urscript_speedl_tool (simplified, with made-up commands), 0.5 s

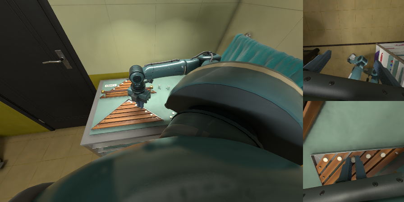R -63 451 367, 0 100 0, 87 0 -48, 11. L -486 266 -246, -1 100 0, 13 0 99, 110. Base. Head -51 48. Camera 503, 0 75 67, 100 0 0

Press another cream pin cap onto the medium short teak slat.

right: speedl(in_tool([0.001, 0.002, 0.022, 0.00, 0.00, 0.00]), a=5)
right: rq_move(255)
left: speedl(in_tool([0.000, 0.000, 0.000, 0.00, 0.00, 0.00]), a=5)
left: rq_move(0)
set_base([0.000, 0.000, 0.000])
set_head([0.00, 0.00])
